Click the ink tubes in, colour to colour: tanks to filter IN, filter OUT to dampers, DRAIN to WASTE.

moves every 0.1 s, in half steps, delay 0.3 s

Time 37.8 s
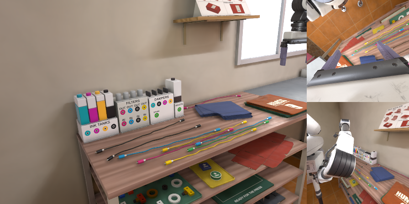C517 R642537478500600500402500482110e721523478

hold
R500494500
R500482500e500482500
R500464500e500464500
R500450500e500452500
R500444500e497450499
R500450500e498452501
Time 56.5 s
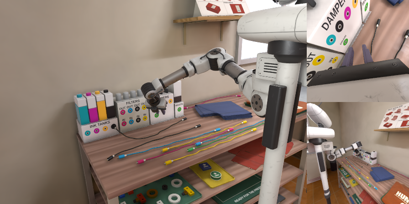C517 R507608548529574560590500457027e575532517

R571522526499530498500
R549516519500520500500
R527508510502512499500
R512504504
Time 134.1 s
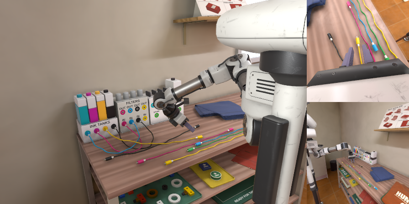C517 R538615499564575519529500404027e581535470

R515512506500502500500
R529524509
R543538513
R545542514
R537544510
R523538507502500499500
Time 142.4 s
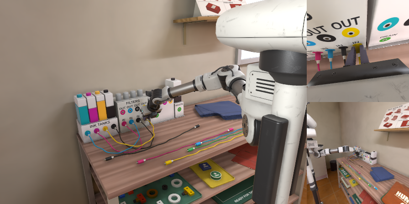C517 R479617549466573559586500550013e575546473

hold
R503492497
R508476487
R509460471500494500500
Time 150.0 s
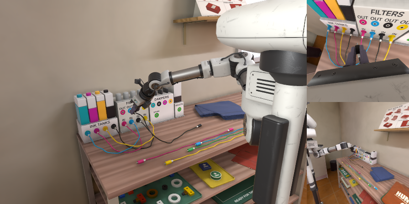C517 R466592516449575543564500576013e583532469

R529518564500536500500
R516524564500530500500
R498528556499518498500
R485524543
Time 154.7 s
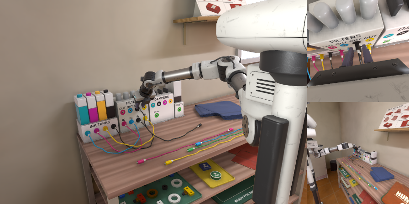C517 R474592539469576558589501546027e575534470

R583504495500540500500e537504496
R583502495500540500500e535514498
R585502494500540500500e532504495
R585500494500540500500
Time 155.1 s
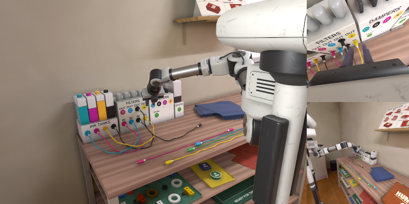C517 R491591537485575564597500523027e583532469

R584500492502540499500
R584502492502540499500
R582502493499540498500e528510495
R584508492499540498500e529524498
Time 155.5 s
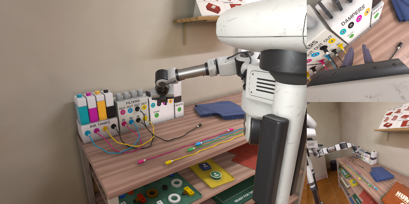C517 R508591536503575566600501495027e590532467

R583516490500540500500e529524498
R583528490502540499500e524512496
R583542490500540500500e520516497
R579560490499538498500
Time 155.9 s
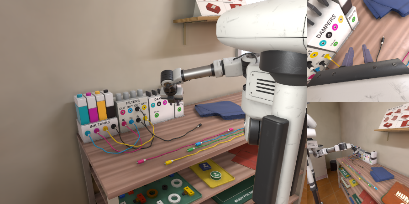C517 R525593534522575563594500467027e596535466

R573574490499536498500
R561576492500530500500e510532505
R546566492500522500500e505518502
R530546496502514499500
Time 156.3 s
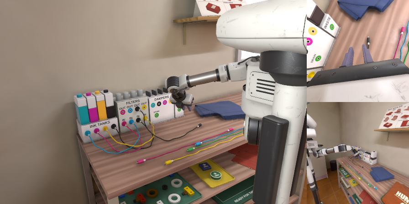C517 R541604532538575555582500443027e600539466

R516526497
R506510500500504500500
R502504499
R500502500
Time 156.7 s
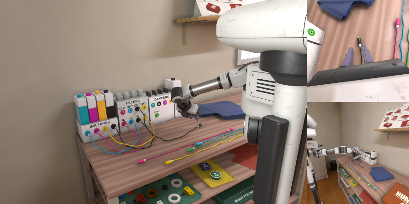C517 R548614531544574551575500434027e601543466

hold
hold
hold
R510512509
R520526521
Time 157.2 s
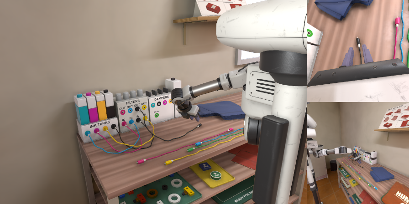C517 R549615531545574550574500433027e601543467

R529540530500498500500
R530544532
R526542525500498500500
R517538518500498500500
R508528510
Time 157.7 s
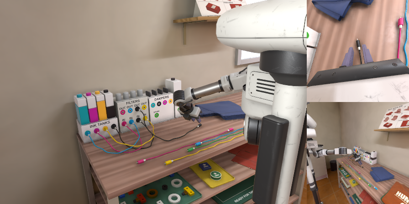C517 R553620536544574550575500434027e602547467

R503518503
hold
hold
hold
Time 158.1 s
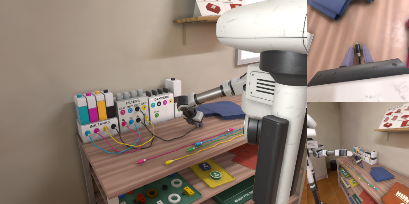C517 R556627539544574551575500434027e603551467

R500502500500500500473
hold
hold
hold
hold
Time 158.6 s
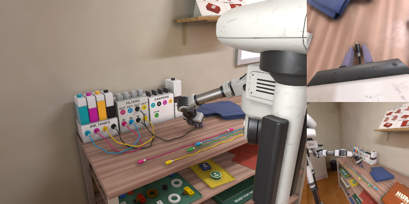C517 R556628539544574551575501434026e603551467

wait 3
R494482502498496501500
R487460505498490501500
R474434509500480500500
R462426511500470500500
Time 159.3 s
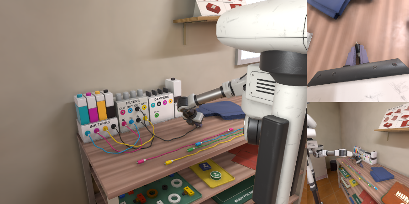C517 R556627539544574551576500435013e603550467

R451426513500464500500
R448432514500462500500
R447438512500462500500
R447442512500460500500
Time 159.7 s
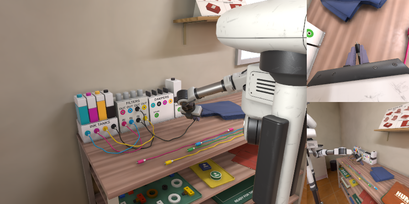C517 R550615540535575557585500447013e604542465

R447446512500460500500
R447452512500460500500
R447462512500462500500
R444470511500460500500
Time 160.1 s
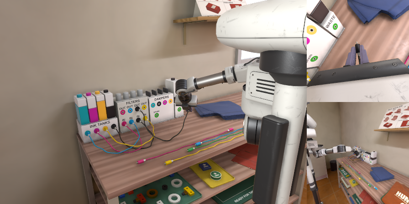C517 R539602543518574564596500473013e605536463

R444478511500460500500
R446484510501460502500
R446494510501462502500
R448500508500460500500e496510506
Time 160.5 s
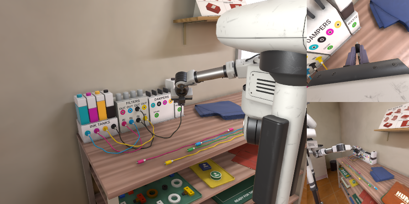C517 R528594545500574567600499501013e605535462

R445504506500460500500e492512507
R448506508498462501500e491518510
R449516518498468501500e480526515
R453522529500474500500
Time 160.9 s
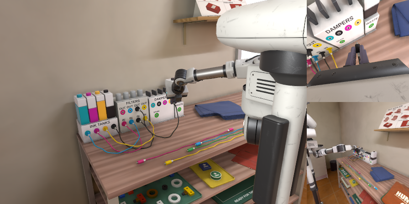C517 R517593547482574564596499528013e604537464

R461528535500484500500
R474524534
R486516526
R493506515
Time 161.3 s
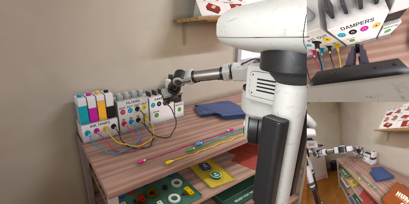C517 R507596551468575559588500548013e599542467

R496500508
hold
R499500503
hold
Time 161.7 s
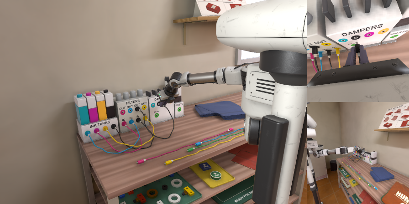C517 R504599556468575558587500549013e595545469

hold
hold
R498498505500498500500
R495498510
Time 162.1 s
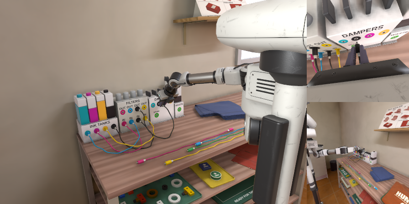C517 R503599556468575558587500549013e595545469

R493500511498498501500
R495500510
R495500510
R493500511
R492500513
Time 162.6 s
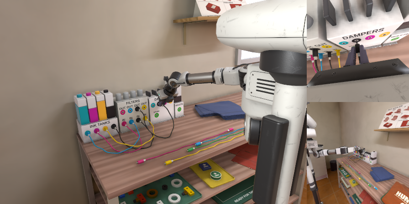C517 R502599558467575557587501550013e593546470

R489500518502500499500
R489502523
R486502528
R485504531
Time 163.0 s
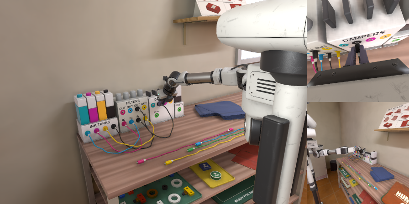C517 R502599559467576556587501550013e591546470

R485504529
R486504528
hold
R492502520
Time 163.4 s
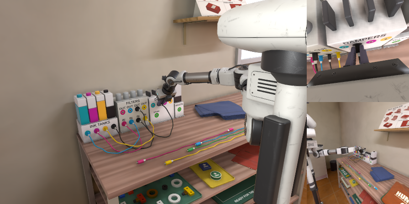C517 R501599561468577556587500550013e589547471

R495502510
R499500503
R503500497
hold
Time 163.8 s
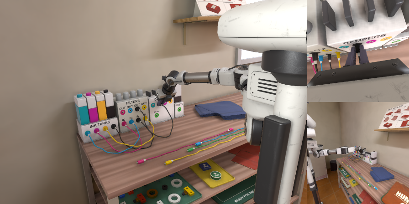C517 R501599561468577556587500550013e589547471

R503498497
hold
hold
R502498495500500500514
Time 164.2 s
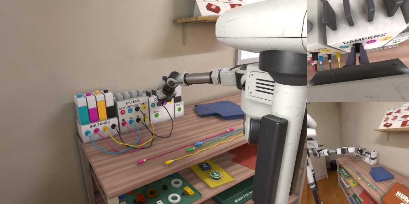C517 R501599561467575558587500550013e591547471

hold
hold
R503498497
hold
hold
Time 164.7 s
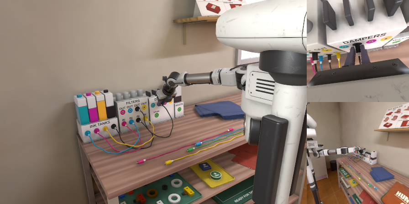C517 R501599560467575558587500550027e591546470

R502490495
R508472487
R510458467500494500500
R506456445500484500500
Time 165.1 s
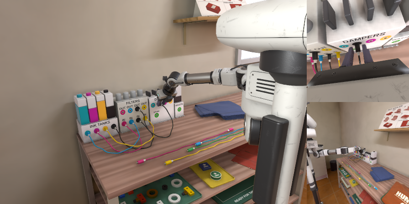C517 R501599560467575558587500550027e592546470

R498466427500474500500
R487484420500466500500
R479500416498462501500
R477506417498460501500
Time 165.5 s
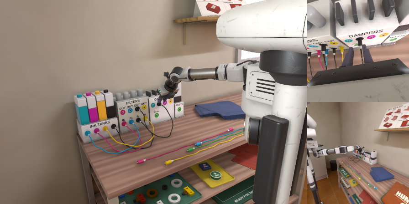C517 R503590550462575554581500558027e600541467

R479504416498460501500
R479502414500460500500
R479502414500460500500
R479500414498460501500
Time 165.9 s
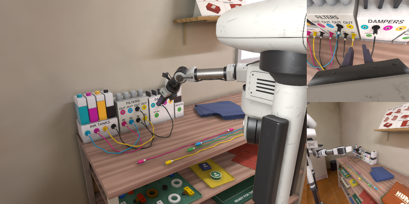C517 R499591533448575542563500578027e608543464

R481500415498460501500
R481500415498460501500
R481500415500460500500
R481500414500460500500
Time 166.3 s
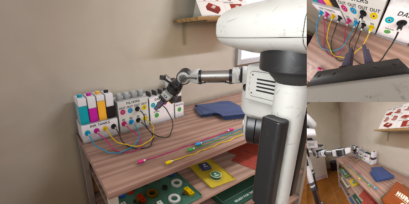C517 R495591515439575526539500592027e613547462

R482502413500460500500
R483504415498460501500
R483510415498460501500
R482520413498460501500
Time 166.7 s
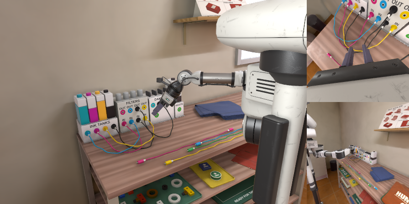C517 R491591497434575508512499599027e615552461

R484532412500460500500
R485546414500460500500
R486560416500460500500
R488574422498464501500
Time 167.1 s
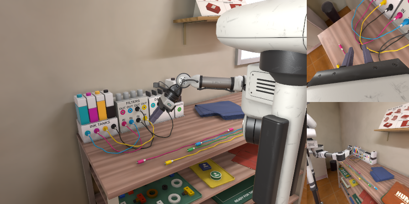C517 R488595480434574490484500599027e614559462

R489572432498470501500
R492560448500476500500
R495542466500484500500
R498524482500490500500
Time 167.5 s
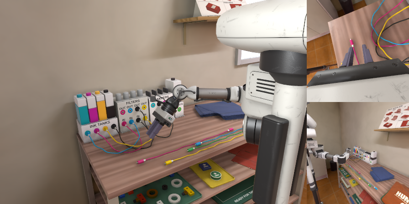C517 R485608464439574473460500592027e610569464

R499510492
R501504496
hold
R499502498
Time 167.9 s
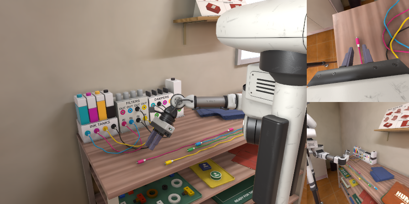C517 R485614459441574468452500588027e609573464

hold
hold
hold
R487510494
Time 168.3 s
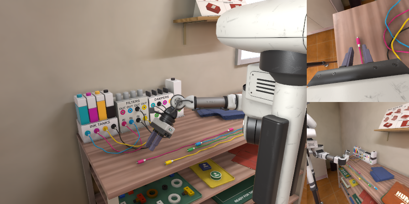C517 R485615459441574468452500588027e609573464

R475524488
R462536481
R461542480
R469542483
R480538490
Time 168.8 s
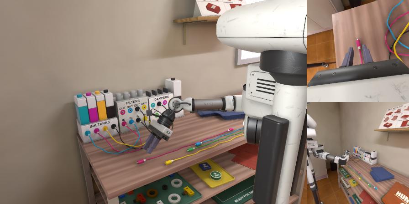C517 R480619456441574468452500588027e605574465

R490526495500500500500
R495516498
hold
R500502500
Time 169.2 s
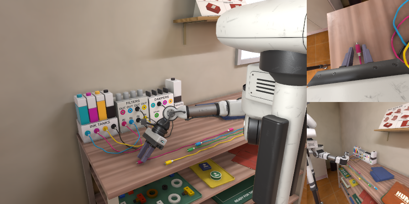C517 R475626454441574468452500588027e600577467

hold
R500500500500500500473
hold
hold
hold
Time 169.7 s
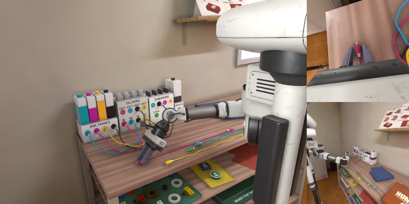C517 R475627454441574468452500588027e600578467

hold
hold
hold
hold
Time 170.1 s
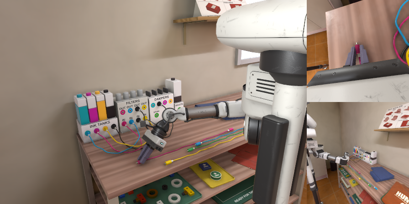C517 R475627454441574468452500588013e600578467

R498482507500506500500
R493460517500512500500
R491436529500518500500
R487422536500524500500
R485410543500528500500
R483404548500532500500
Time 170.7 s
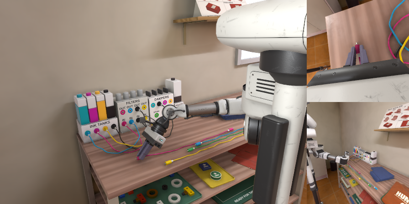C517 R474620457439574472459500591013e600573468

R482410553500536500500
R482422557500538500500
R482442557500538500500
R482460557501538502500
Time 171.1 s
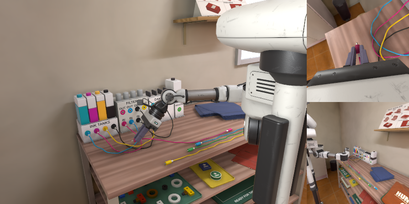C517 R471601466435574486480500598013e599560469

R482478557501540502500
R484490558502540499500
R484496558502538499500
R484498558500538500500
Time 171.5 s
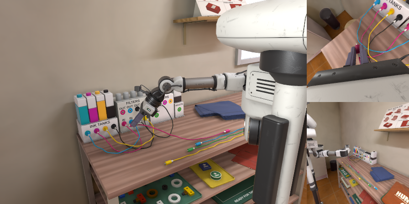C517 R467592478433574504507501600013e597550469

R484500558500540500500
R484500558500540500500
R486500558503540501500
R486502558502540499500
